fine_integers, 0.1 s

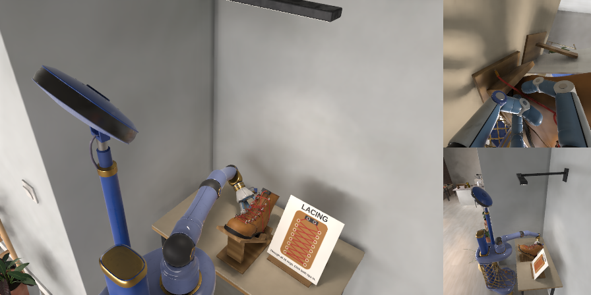R 594 13 881, -27 -81 -52, -39 -40 83, 24, tips 0 27 99, 14 9 133, -14 8 133. Base. Camera -517 -618 2174, 65 50 -57, 62 -79 2
59404,1253,88061,20289,-5953,-382,2413,0,2706,9851,1431,859,13273,-1442,789,13261,0,0,0

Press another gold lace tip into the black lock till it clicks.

59326,1087,87932,20294,-5954,-380,2479,0,2806,9969,1448,877,13288,-1462,794,13275,-1,-2,1
